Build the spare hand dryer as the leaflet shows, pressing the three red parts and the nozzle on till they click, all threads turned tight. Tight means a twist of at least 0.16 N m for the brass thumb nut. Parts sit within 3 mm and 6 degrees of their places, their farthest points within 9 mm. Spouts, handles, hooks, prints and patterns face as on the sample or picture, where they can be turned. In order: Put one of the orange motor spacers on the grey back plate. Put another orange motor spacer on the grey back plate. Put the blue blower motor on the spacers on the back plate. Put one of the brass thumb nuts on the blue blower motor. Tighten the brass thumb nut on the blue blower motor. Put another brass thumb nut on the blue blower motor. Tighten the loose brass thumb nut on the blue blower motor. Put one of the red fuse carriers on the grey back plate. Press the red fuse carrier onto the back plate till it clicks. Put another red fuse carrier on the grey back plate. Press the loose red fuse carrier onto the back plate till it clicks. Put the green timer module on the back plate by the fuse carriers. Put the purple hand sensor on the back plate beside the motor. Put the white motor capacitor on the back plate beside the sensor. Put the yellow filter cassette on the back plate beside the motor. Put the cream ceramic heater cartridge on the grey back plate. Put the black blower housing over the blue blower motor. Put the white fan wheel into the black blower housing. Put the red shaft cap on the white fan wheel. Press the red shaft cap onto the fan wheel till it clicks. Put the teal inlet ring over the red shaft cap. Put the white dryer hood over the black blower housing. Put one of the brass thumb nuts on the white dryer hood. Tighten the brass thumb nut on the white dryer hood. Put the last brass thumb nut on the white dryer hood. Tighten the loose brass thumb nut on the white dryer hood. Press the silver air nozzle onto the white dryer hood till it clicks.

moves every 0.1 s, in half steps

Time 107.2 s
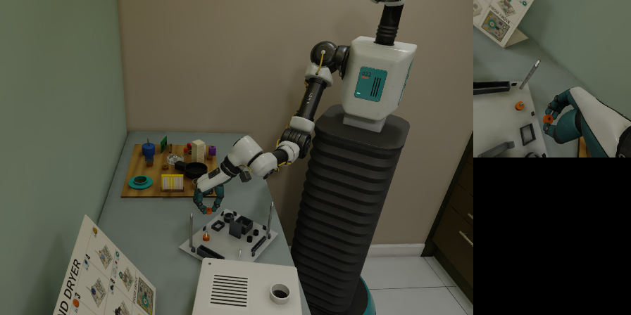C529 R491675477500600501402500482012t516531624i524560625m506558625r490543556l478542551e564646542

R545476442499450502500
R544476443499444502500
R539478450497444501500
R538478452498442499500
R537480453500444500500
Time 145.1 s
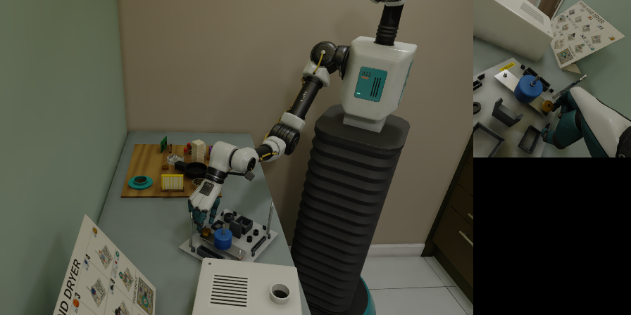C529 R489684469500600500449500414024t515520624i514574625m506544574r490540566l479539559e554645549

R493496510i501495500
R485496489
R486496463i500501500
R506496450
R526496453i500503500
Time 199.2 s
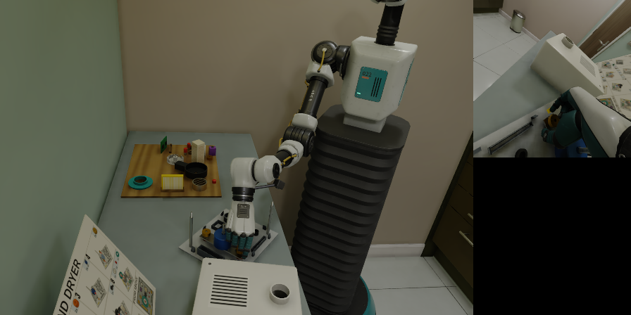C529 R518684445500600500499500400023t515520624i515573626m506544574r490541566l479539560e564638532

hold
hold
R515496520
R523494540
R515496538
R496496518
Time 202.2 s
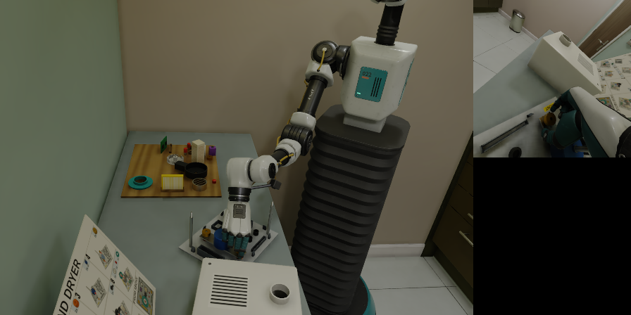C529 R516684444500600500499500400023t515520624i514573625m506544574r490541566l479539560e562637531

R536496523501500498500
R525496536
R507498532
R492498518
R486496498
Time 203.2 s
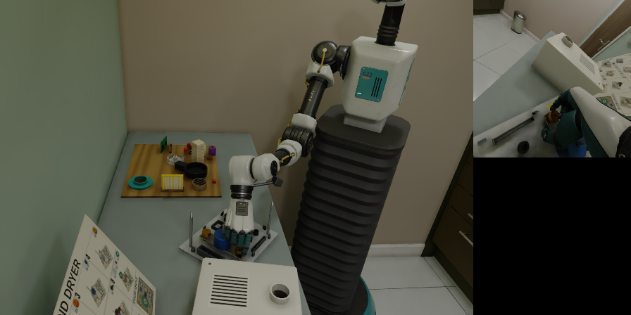C529 R517684447501600500499500400024t515520624i515575626m506544574r490541566l479539560e563639533

R479496501
R482496505
R486496496i500497499
R497496488
R520496485i500497499
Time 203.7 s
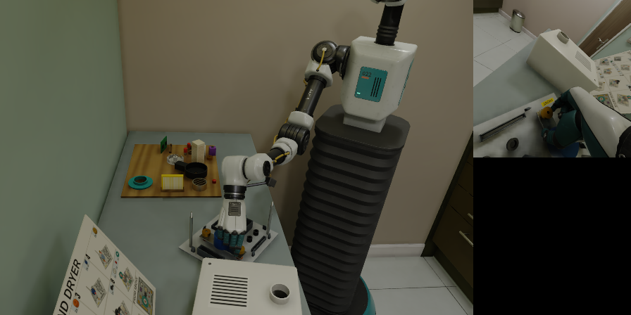C529 R512684446501600500499500400023t515520624i515573625m506544574r490541566l479539560e559636532

R545496493i500499500
R554498516i500501500
R540496537i500501500
R514498535
R492496516
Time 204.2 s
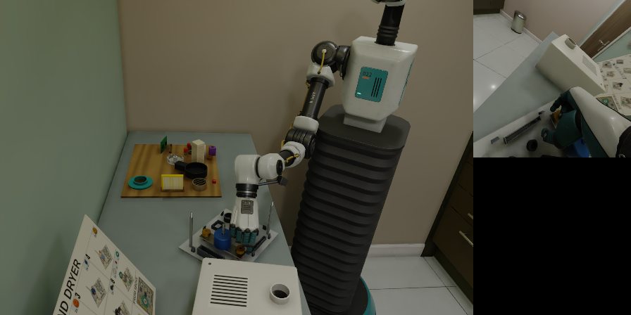C529 R521684450500600500499500400023t515520624i515573625m506544574r490541566l479539560e566643536

R486496498
R491498487
R490496484
R485496484
R480496491
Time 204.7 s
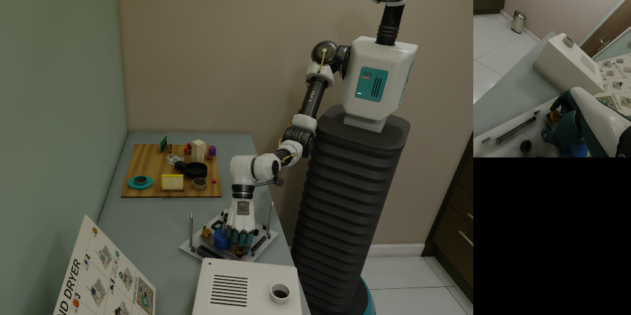C529 R518684447501600500499500400023t515520624i516574625m506544574r490541566l479539560e563640534

R480496495
R481496502i499499500
R482496505
R486496498i499497500
R495496487
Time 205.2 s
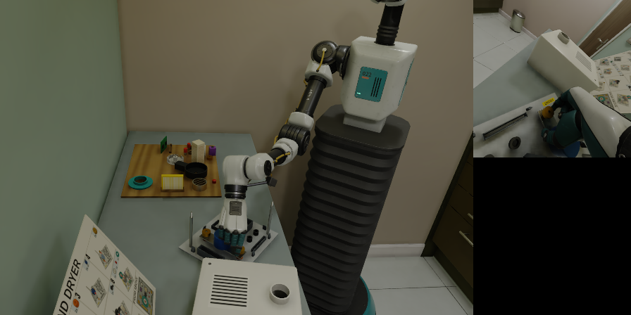C529 R512684447501600500499500400024t515520624i514575625m506544574r490541566l479539560e560637533

R521496483
R545496493i500499500
R554498516
R540494537i501500500
R514496535
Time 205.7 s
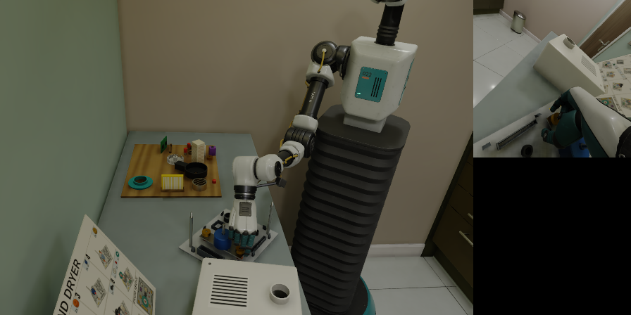C529 R520684448500600500499500400023t515520624i515573625m506544574r490541566l479539560e566642535

R493498519
R484498497
R489498486
R491496482i499501500
R486496487
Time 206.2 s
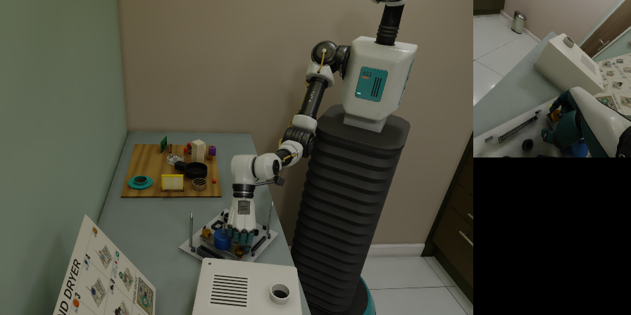C529 R519684448501600500499500400022t515520624i516572625m506544574r490541566l479539560e564641535

R480496491i498502500
R478496494
R479496501
R482496505
R488496497i499498500
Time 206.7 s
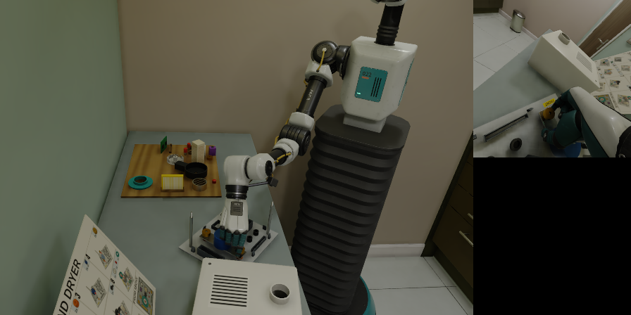C529 R513684447501600500499500400024t515520624i514576625m506544574r490541566l479539560e560638533

R498496486i500497500
R521494483
R542496491i501499500
R540498499
hold
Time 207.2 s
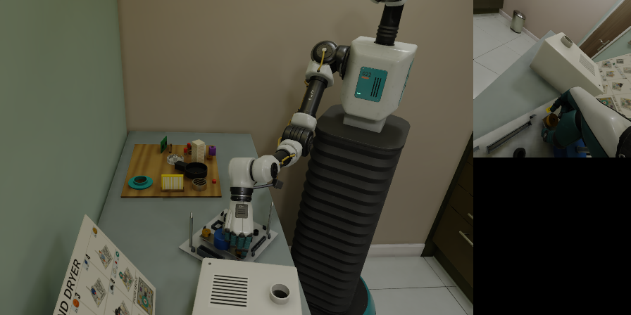C529 R518684444501600500499500400023t515520624i515573625m506544574r490541566l479539560e563638532

hold
hold
hold
hold
R518496519
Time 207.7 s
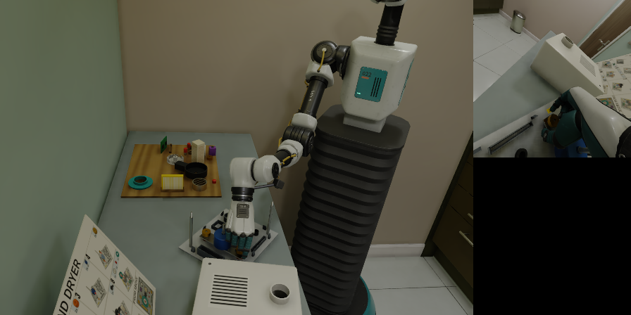C529 R518684445501600500499500400023t515520624i515573625m506544574r490541566l479539560e564638532

R526496539501500503500
R516498536
R494496517
R486496498
R489498486
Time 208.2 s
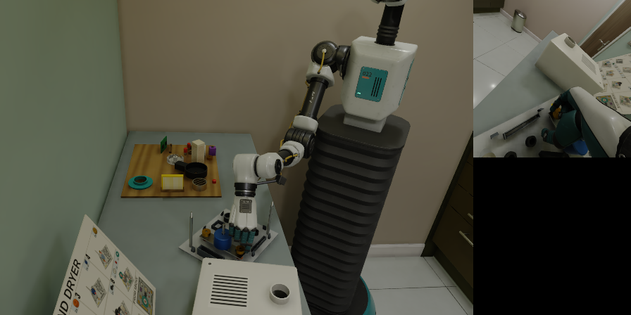C529 R519684450500600500499500400023t515520624i516573625m506544574r490541566l479539560e566642536

R488496483
R484496486
R482496492
R480496495i499500500
R481496502
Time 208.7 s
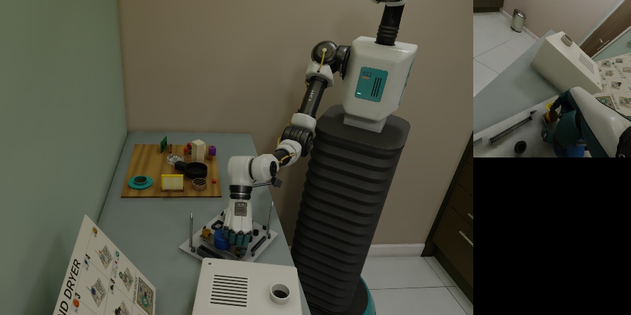C529 R516684447500600501499501400024t515520624i515575626m506544574r490541566l479539560e562639533

R482496505
R486498498i499497499
R495496487
R520496485
R545496493i501500500
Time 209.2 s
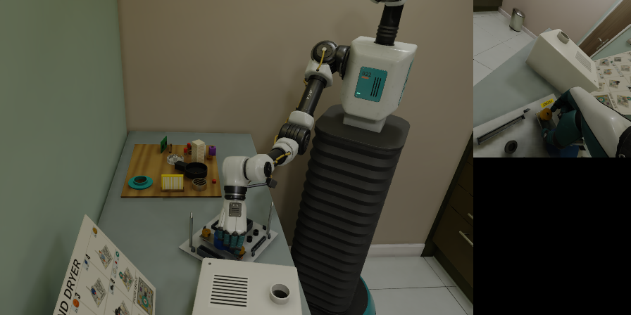C529 R513684445500600500499500400023t515520624i514573625m506544574r490541566l479539560e560636531

R554498516
R541494535
R514496535
R492498518
R486498498
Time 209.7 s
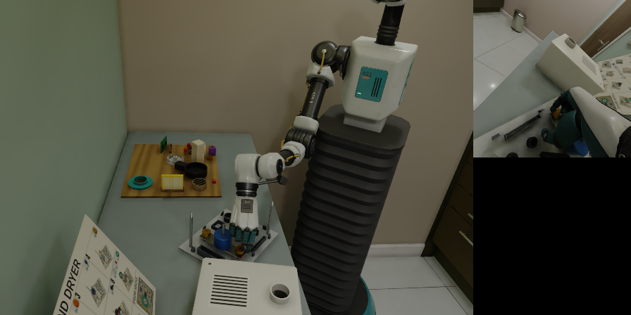C529 R520684450499600500499500400023t515520624i515573625m506544574r490541566l479539560e566643536

R489498486
R491496482
R485496484i498502501
R480496491
R479496497
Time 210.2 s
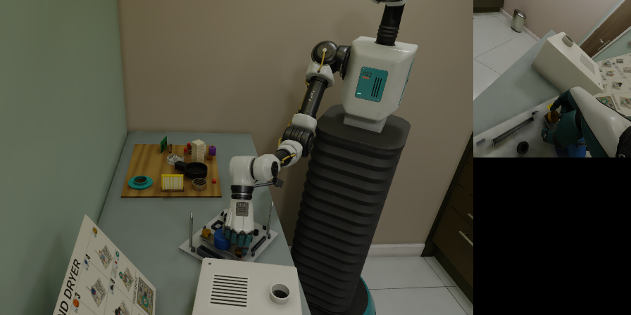C529 R516684447500600501499501400024t515520624i515575626m506544574r490541566l479539560e563639533

R481496502i499499500
R485496504
R488496497
R497496488i500497499
R520494485
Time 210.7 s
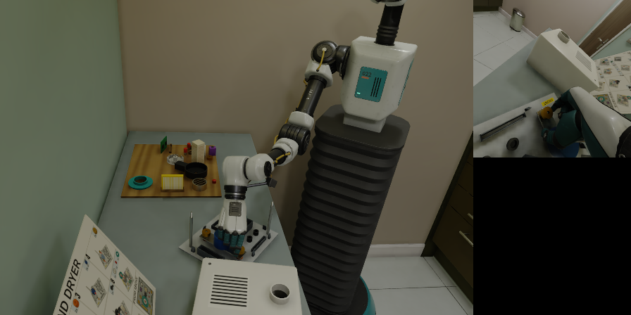C529 R512684446500600501499501400023t515520624i514574626m506544574r490541566l479539560e560637532

R545496493i501499500
R551498517
R540496537
R514496535
R494498517
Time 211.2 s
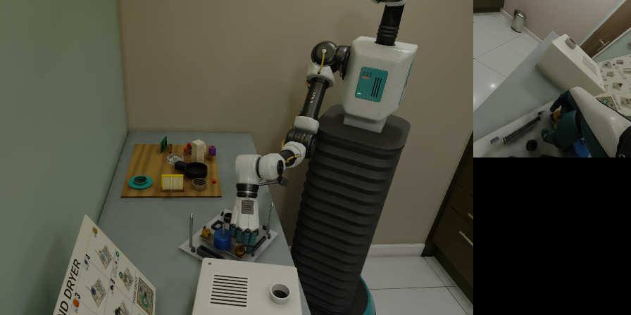C529 R521684450499600500499500400023t515520624i515573626m506544574r490541566l479539560e567643536

R484496497
R489498486
R490496484
R485496484
R482496492i498502500
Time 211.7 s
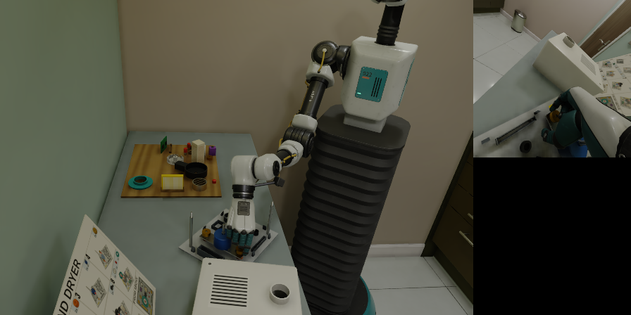C529 R518684447500600501499501400023t515520624i516573626m506544574r490541566l479539560e564640534

R480496495
R481496502
R483496503i499498499
R486496498
R495496487
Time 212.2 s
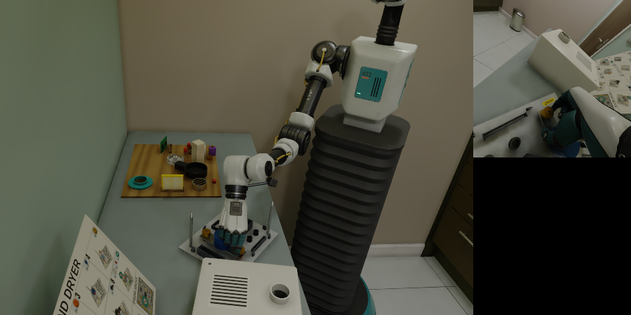C529 R512684447500600501499501400023t515520624i514574625m506544574r490541566l479539560e560637532

R520496485i500499500
R544496490i501500500
R541498497
hold
hold
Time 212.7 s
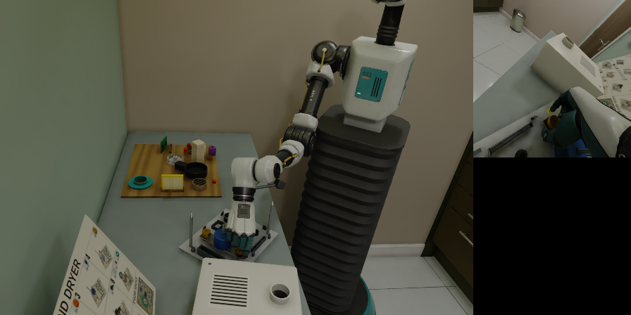C529 R518684444500600500499500400023t515520624i515573625m506544574r490541566l479539560e564638531

hold
hold
hold
R517496521
R525496540498500499500
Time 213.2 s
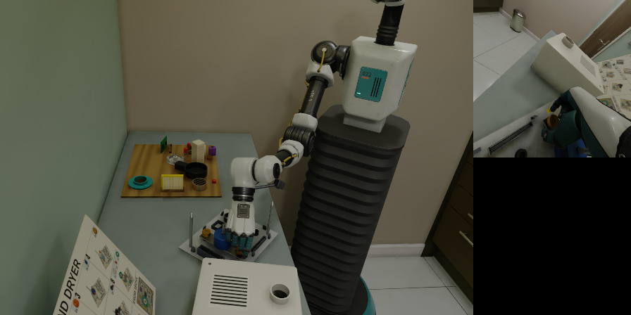C529 R518684445500600500499500400023t515520624i515574625m506544574r490541566l479539560e565639532

R515498538
R494494517
R486496496
R489498486
R488498483i499501501
